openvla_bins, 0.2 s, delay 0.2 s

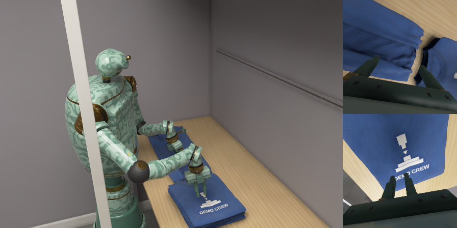R 140 371 1477, 19 93 30, 96 -25 16, 24. L 58 249 1807, 38 84 38, 38 23 -90, 107. Base. Camera 1072, -4 -91 -41

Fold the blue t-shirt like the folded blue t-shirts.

134 138 121 117 86 116 55 120 142 110 135 131 136 249 128 128 128
